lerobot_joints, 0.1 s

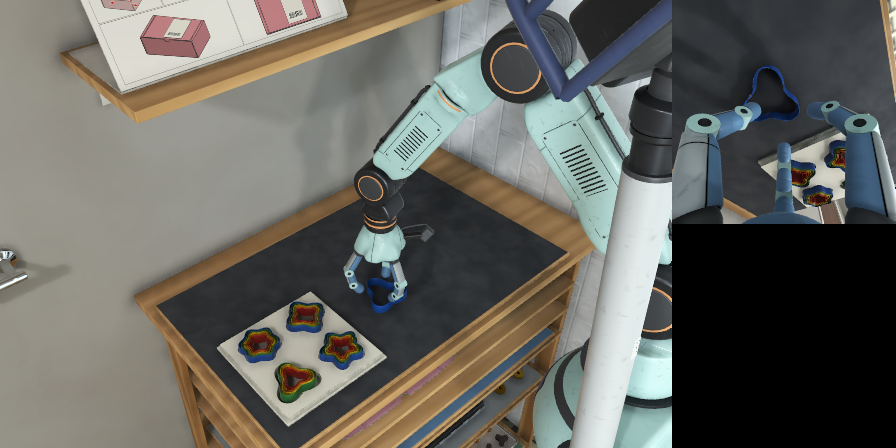R joints -16 29 113 -2 33 -100, 428 129 931, 0 0 -100, -47 88 0, 60, tips 0 -38 147, 33 19 147, -33 19 147. Torso joints 312. Base. Camera -255 777 1823, 61 -49 -62, -64 -77 -3
{"j1.pos": -16.4, "j2.pos": 28.9, "j3.pos": 113.5, "j4.pos": -2.3, "j5.pos": 33.0, "j6.pos": -99.6, "grip.pos": 43, "thumb_x.pos": 0.0, "thumb_y.pos": -38.3, "thumb_z.pos": 146.7, "index_x.pos": 33.2, "index_y.pos": 19.0, "index_z.pos": 146.7, "middle_x.pos": -32.9, "middle_y.pos": 19.1, "middle_z.pos": 146.6, "t1.pos": 312.5, "forward.pos": 0.0, "left.pos": 0.0, "turn_left.pos": 0.0}

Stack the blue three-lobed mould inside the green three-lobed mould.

{"j1.pos": -13.9, "j2.pos": 29.5, "j3.pos": 113.1, "j4.pos": -2.1, "j5.pos": 32.9, "j6.pos": -103.8, "grip.pos": 43, "thumb_x.pos": 0.0, "thumb_y.pos": -38.5, "thumb_z.pos": 146.8, "index_x.pos": 33.5, "index_y.pos": 19.1, "index_z.pos": 146.8, "middle_x.pos": -33.2, "middle_y.pos": 19.4, "middle_z.pos": 146.7, "t1.pos": 312.5, "forward.pos": 0.0, "left.pos": 0.2, "turn_left.pos": 0.0}
